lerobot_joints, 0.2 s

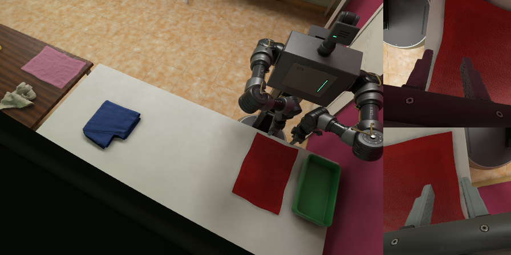R joints 99 -2 -111 129 -68 -6 128, 320 -38 121, 0 0 -100, -100 0 0, 39. L joints 100 6 -114 137 -67 -10 127, 319 100 120, 0 0 -100, 100 0 0, 40. Torso joints 762. Base. Camera 1048 -227 1272, -41 -20 -89, -45 90 1
{"right_j1.pos": 99.1, "right_j2.pos": -2.4, "right_j3.pos": -110.7, "right_j4.pos": 128.9, "right_j5.pos": -67.7, "right_j6.pos": -5.6, "right_j7.pos": 128.3, "right_grip.pos": 36, "left_j1.pos": 99.8, "left_j2.pos": 5.8, "left_j3.pos": -114.0, "left_j4.pos": 137.2, "left_j5.pos": -67.0, "left_j6.pos": -9.7, "left_j7.pos": 127.4, "left_grip.pos": 36, "t1.pos": 762.5, "forward.pos": 0.0, "left.pos": 0.0, "turn_left.pos": 0.0}

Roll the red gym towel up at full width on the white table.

{"right_j1.pos": 100.6, "right_j2.pos": -2.2, "right_j3.pos": -109.5, "right_j4.pos": 129.9, "right_j5.pos": -67.7, "right_j6.pos": -4.1, "right_j7.pos": 129.2, "right_grip.pos": 36, "left_j1.pos": 101.5, "left_j2.pos": 6.0, "left_j3.pos": -112.9, "left_j4.pos": 138.3, "left_j5.pos": -67.0, "left_j6.pos": -8.1, "left_j7.pos": 128.4, "left_grip.pos": 36, "t1.pos": 742.2, "forward.pos": 0.0, "left.pos": 0.0, "turn_left.pos": 0.0}
